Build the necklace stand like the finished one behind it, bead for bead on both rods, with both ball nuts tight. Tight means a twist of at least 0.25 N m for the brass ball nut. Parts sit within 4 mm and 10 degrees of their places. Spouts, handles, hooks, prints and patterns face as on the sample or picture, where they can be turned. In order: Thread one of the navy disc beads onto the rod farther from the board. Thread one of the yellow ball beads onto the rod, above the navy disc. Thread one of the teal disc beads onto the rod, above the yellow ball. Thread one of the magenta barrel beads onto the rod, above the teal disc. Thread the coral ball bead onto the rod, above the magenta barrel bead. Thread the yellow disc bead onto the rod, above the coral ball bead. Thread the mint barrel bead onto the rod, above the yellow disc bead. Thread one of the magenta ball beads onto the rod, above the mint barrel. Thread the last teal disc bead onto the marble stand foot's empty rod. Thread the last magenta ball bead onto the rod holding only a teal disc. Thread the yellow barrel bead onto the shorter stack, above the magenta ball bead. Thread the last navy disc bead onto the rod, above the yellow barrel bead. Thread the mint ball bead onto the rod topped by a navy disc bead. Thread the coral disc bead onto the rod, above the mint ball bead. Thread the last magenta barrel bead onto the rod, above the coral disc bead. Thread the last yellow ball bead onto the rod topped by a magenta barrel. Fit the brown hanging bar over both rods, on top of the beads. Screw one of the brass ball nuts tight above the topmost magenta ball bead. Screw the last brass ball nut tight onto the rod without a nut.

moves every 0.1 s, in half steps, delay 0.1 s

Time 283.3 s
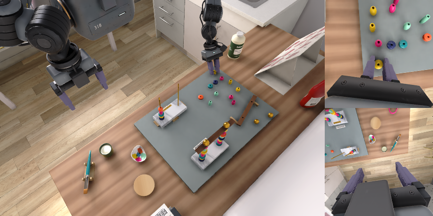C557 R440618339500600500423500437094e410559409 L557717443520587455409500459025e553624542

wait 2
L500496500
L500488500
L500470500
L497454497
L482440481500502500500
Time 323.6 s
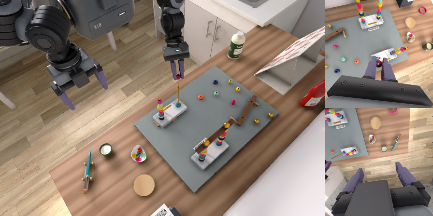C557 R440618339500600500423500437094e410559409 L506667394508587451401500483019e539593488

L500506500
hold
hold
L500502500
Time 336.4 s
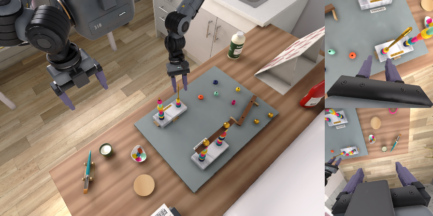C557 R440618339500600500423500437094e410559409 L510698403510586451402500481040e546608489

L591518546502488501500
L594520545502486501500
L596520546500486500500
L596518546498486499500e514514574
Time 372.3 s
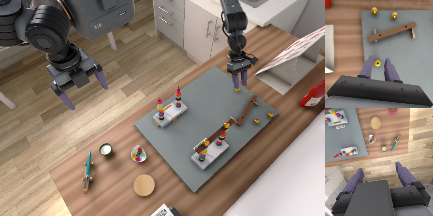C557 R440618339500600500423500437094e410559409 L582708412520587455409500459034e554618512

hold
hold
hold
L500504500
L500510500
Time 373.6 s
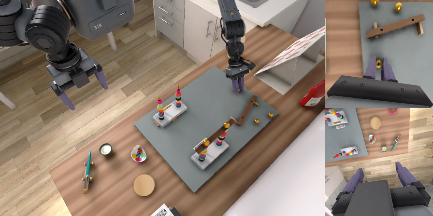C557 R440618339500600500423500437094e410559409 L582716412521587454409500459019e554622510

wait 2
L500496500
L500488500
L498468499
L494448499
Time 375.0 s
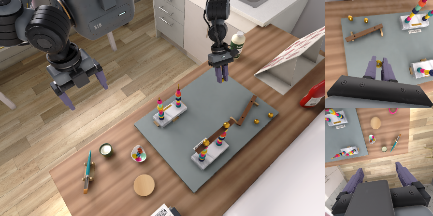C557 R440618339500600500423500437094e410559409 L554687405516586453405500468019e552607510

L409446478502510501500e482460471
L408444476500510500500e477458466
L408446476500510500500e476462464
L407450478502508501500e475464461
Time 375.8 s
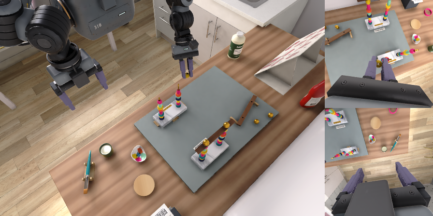C557 R440618339500600500423500437094e410559409 L513667396510587451402501482019e542592494

L461502490500504500500
L483506495
L494506498
L498506499
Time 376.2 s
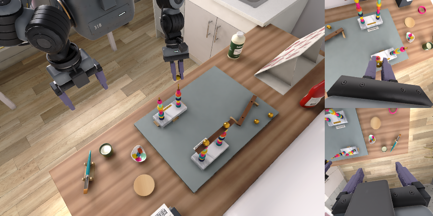C557 R440618339500600500423500437094e410559409 L505668394508587451401500484019e538591489

hold
L502504501
L502502501
hold
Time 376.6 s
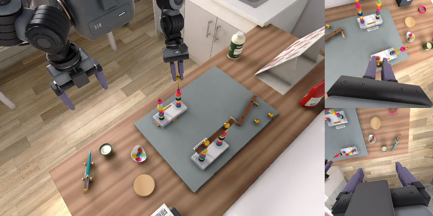C557 R440618339500600500423500437094e410559409 L505668394508587451401500484019e539591488

hold
L501500492
L503500484
L502502481
L503502484
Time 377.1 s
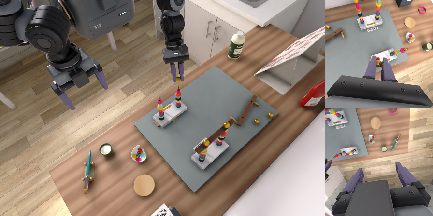C557 R440618339500600500423500437094e410559409 L506668392508587451401500484019e538591487

L502504490
L502506496
L500512500
L500516500
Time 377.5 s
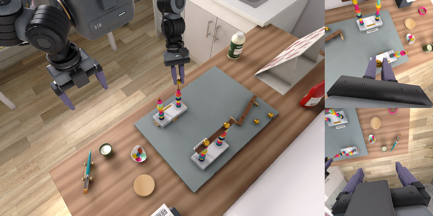C557 R440618339500600500423500437094e410559409 L506669389508587451401500484019e538592485

L500522500
L500528500
L500534500
L500534500500500500515
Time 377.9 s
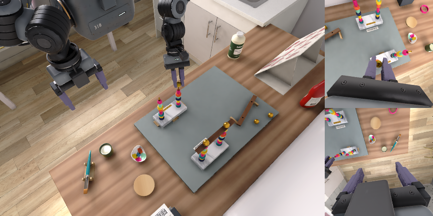C557 R440618339500600500423500437094e410559409 L506674389508587451401500484019e538595484

L500526500
L500514500
L500506500
hold
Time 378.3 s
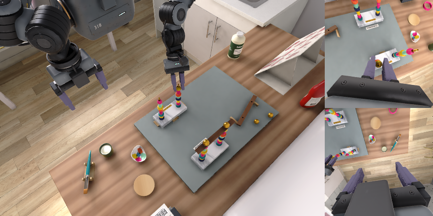C557 R440618339500600500423500437094e410559409 L506680389508587451401500484030e539598483

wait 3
L500498500
L500492500
L500478500
L502464501
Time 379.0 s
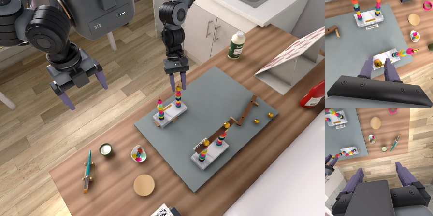C557 R440618339500600500423500437094e410559409 L506679389508587451401500484034e539598483

L506452501504488502500e484466502
L514446502510474502503
L533456503515460504500
L552470505520448509500
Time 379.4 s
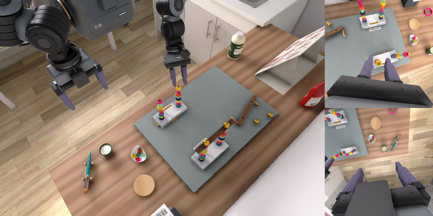C557 R440618339500600500423500437094e410559409 L507670390512588455403500474034e536591483

L567490507523438512500e464478467
L577506507524432515500e457476464
L585518506521428518500e465494461
L583526505517428520500e474514458
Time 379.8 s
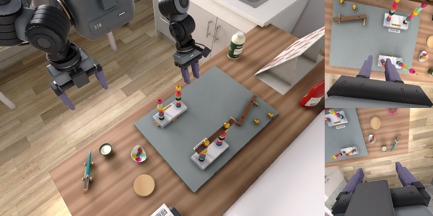C557 R440618339500600500423500437094e410559409 L521667391519596478424500435037e528586476

L575532504515432522500e481526459
L566532502512436523500e488538462
L551526502507446520500
L537520501504460515500
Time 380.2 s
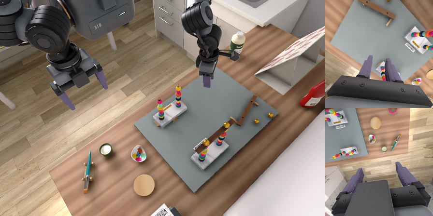C557 R440618339500600500423500437094e410559409 L538673392508600497468500405037e524592467

L522514501502476510500
L510508498500488504500
hold
hold
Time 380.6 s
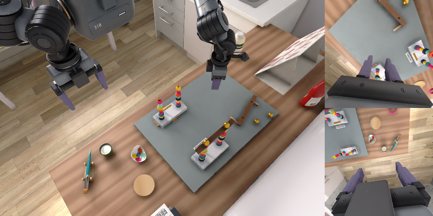C557 R440618339500600500423500437094e410559409 L543676392500600500489500401037e523598464

L500500500500500500500
hold
L501500503
L500500504 B501501499
L501500509500498500500e507488514 B503501497
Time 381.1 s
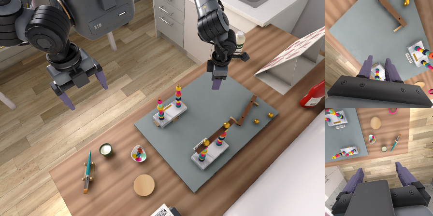C557 R440618339500600500423500437094e410559409 L544676392500600500490500401037e523598464

L502500516e513486521 B504501494
L501498522500496500500 B506500492
L501498529 B508501490
L504498532500496500500 B510501489
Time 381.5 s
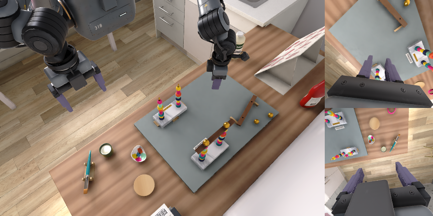C557 R439618337500600500421500438094e410559408 L544676392500600500490500400037e527595465

L503500538500494500500 B511501487
L501500544500494500500 B512501485
L502500546500494500500 B513501483
L505500550500492500500 B514502483
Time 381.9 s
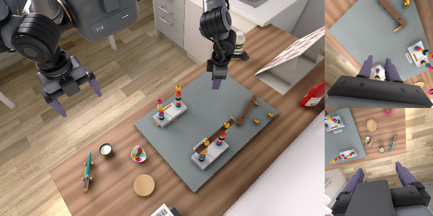C557 R436618333500600500419500442094e410559405 L544676392500600500490500401037e537594466

L503500554500492500500 B515502482
L504500556500492500500 B515502481
L502500555500492500500 B516501480
L502500557502492501500 B516501480
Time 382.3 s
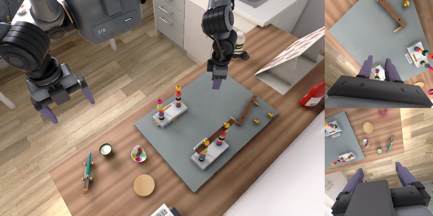C557 R431618328500600500416500446094e410559401 L544676392501600499490499400037e548593466

L502500555502494501500 B516502481
L502500555500494500500 B515502481
L503500554500492500500 B515501481
L502500551501492503500e518498545 B514501482
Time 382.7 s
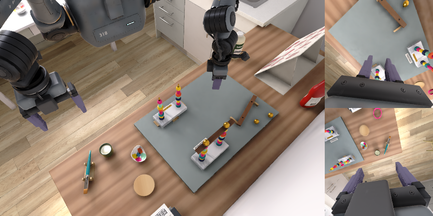C557 R426618322500600500413500451094e410559396 L544676392501600499490499401037e558593464

L503500545502494501500 B513502484
L503500543500494500500 B512502485
L503500538500494500500 B511501486
L503500534500496500500 B510501488
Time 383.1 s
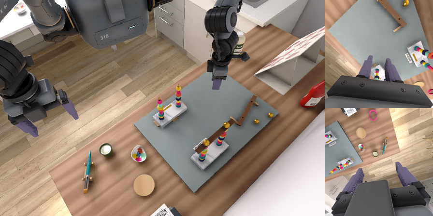C557 R422618318500600500410500456094e409559392 L544676392500600499490500400037e565593461

L501500529500496500500 B508501490
L501500522 B506501492
L499500517 B505500494
L500500511502498501500
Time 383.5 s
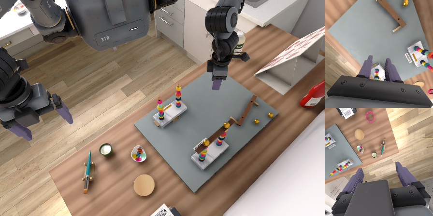C557 R419618315500600500409500459094e408559390 L544676392500600500489500401037e569594460

hold
L499502502500500500500
hold
hold
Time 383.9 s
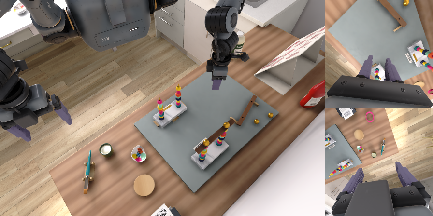C557 R419618315500600500409500459094e408559390 L544676392500600500490500401037e569594459

L503502499500498500500
L507504499500496500500e497492501
L516512498500490500500e495488502
L525518493500482500500e498498499
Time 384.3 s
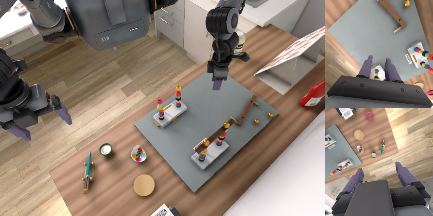C557 R419618315500600500409500459094e408559390 L545677392500600500492500400037e569594460

L536528492500472500500e505514498
L546534489500466500500
L552538490500462500500
L553540488500462500500
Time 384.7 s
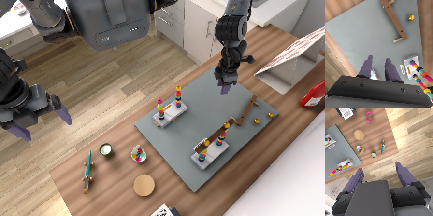C557 R419618315500600500409500459094e408559390 L554684390500600500515500401037e570596459

L551540487500464500500
L551538487498464499500
L552538490498462499500
L552538490500462500500
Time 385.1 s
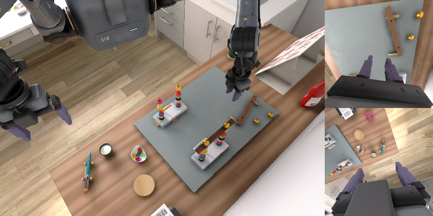C557 R419618315500600500409500459094e408559390 L565692387500600500542500409037e572602458

L551538487500462500500
L551538487501462498500
L550538489501464498500
L548536490498466499500
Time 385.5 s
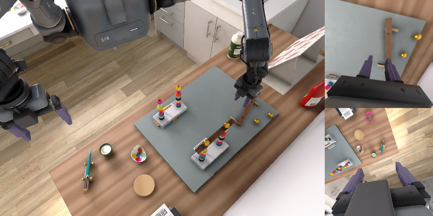C557 R419618315500600500409500459094e408559390 L577701384500600501567501425037e572608455

L541532491498470499500
L534524493500476500500
L520516493500486500500
L510512498500494500500
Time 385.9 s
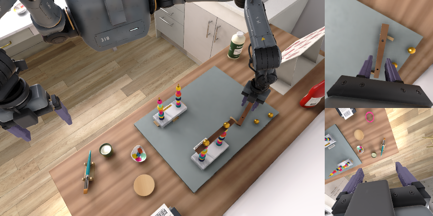C557 R419618315500600500409500459094e408559390 L585707383500600500581500441037e572613451

L503508499
L500506500
L500506500
L500506500
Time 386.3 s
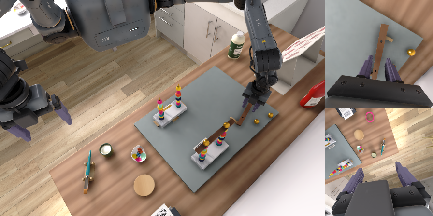C557 R419618315500600500409500459094e408559390 L585709382500600500581500442037e572614450

hold
hold
hold
L499504502
L497510501
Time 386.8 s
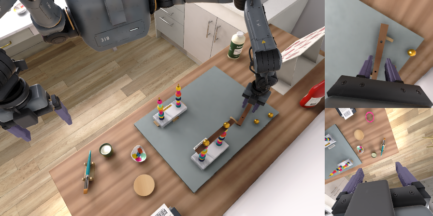C557 R419618315500600500409500459094e408559390 L586710382500600500581500442037e572614450

L497522501
L497532501498498499463
L497528501
L500520500
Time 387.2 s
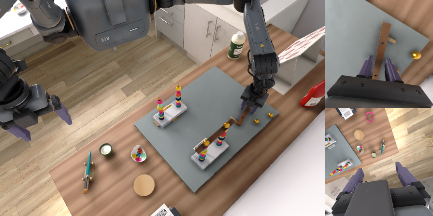C557 R419618315500600500409500459094e408559390 L585715383500600500582500443037e573617450

L501508498
hold
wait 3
L500498500
L500492500
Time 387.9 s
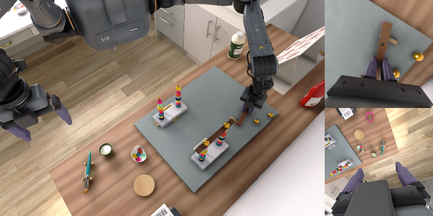C557 R419618315500600500409500459094e408559390 L585716383500600499582500443018e573618450

L500474500
L497454501
L487432501500502500500e498462510
L469420502e496454514
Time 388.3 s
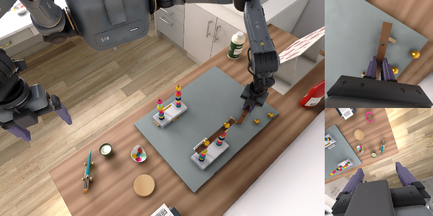C557 R419618315500600500409500459094e408559390 L585711383500600499582499442018e573615452

L445422502502506501500
L423432506502508501500
L414438507500508500500e492458509
L413442506500508500500e485448504
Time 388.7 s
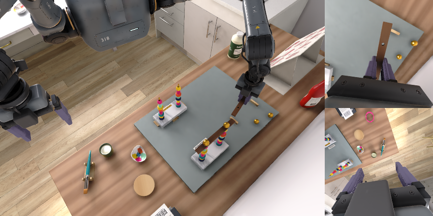C557 R419618315500600500409500459094e408559390 L573694383500600499579499439018e572607455

L411442505502510501500e479446498
L410444507502510501500e477448497
L409446504502510501500e475452492
L407450499501508503500e467448486
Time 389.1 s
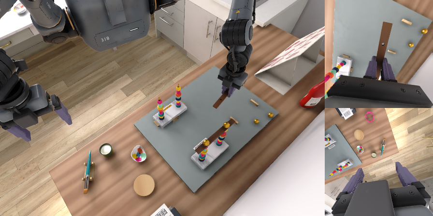C557 R419618315500600500409500459094e408559390 L554681385501600500575499434018e568595455

L403456493499508502500e464452478
L403464489500510500500e464466467
L400476479500510500500e461476455
L399486472502510501500e456482446
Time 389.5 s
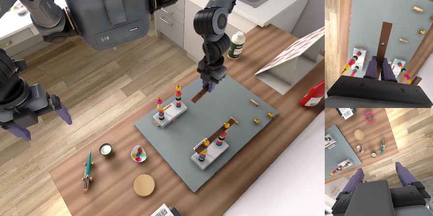C557 R419618315500600500409500459094e408559390 L533672384501600499570499429018e561585451

L402494469501510503500e453488443
L412500467499508502500
L430504470500506500500
L449504478500504500500
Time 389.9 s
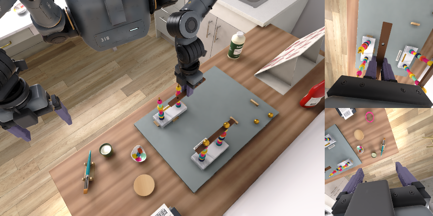C557 R419618315500600500409500459094e408559390 L511670377500600500565500424018e550582438

L470504485
L487504494
L496504498
L500504500
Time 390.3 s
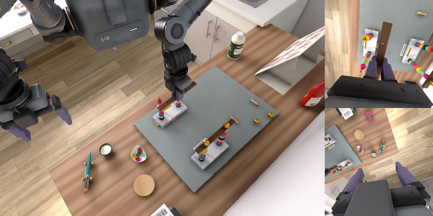C557 R419618315500600500409500459094e408559390 L504671374500600500564500423018e546583433

L500504500
L500504500
hold
hold
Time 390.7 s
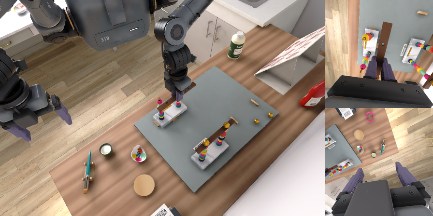C557 R419618315500600500409500459094e408559390 L503672374500600500564500423018e546583432

hold
L494498508
L485498520
L474500530
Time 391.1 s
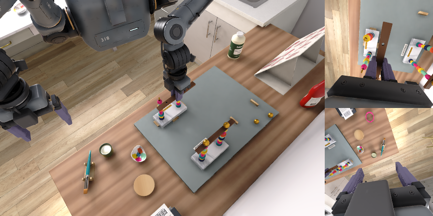C557 R419618315500600500409500459094e408559390 L503672375500600500564500423018e546583433

L469502537e499492506
L473502532
L482502523
L488506512
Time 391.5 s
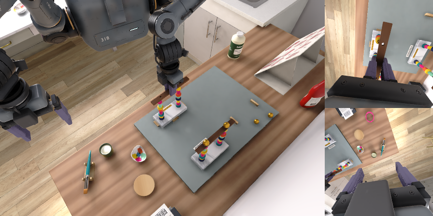C557 R419618315500600500409500459094e408559390 L497672382501600500564499423018e546582434

L494508504
L497508501
L500508500
L500508500
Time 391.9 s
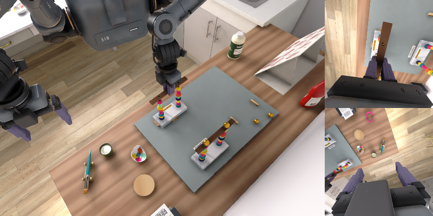C557 R419618315500600500409500459094e408559390 L496674383500600500564500423018e547583433

L500508500
L500506500
hold
hold
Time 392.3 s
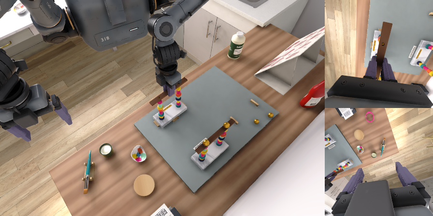C557 R419618315500600500409500459094e408559390 L496675383500600500564500423018e547584433

hold
L500510500
L500518500500500500519
L500516500
L502510501
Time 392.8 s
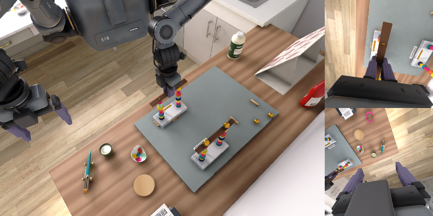C557 R419618315500600500409500459094e408559390 L496678383500600500564500423018e547585432

hold
hold
hold
hold
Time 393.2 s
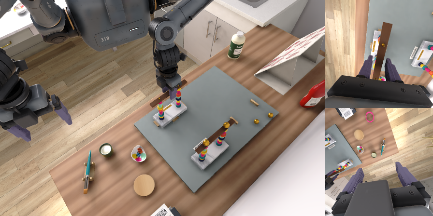C557 R419618315500600500409500459094e408559390 L496679383500600500564500423037e547586432

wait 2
L500496500
L500490500
L500478500
L502464501
L511456500500496500500
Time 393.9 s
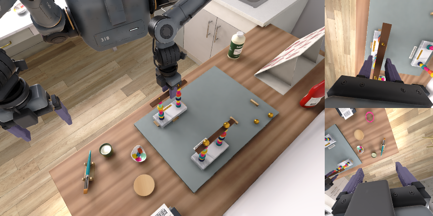C557 R419618315500600500409500459094e408559390 L496676383500600500564500423037e547585433

L526456500500494500500e499466532
L553476503500492500500e508468543
L575500504500490500500e526490542
L590512504500488500500e539510541
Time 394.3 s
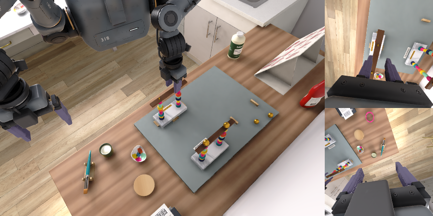C557 R419618315500600500409500459094e408559390 L502668383500600500567499426037e548578439

L599514503500488500500e542516540
L601518502500486500500e539520536
L600522500500486500500
L596528494500486500500
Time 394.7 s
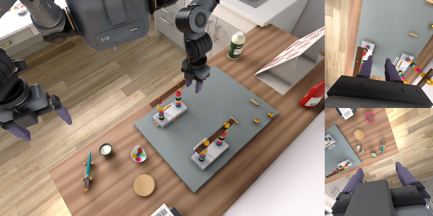C557 R419618315500600500409500459094e408559390 L523671384500600500574500432037e557582448

L594534488501486498500
L594540484501486498500
L591544480498486499500e514526497
L588548477498486499500e510526491
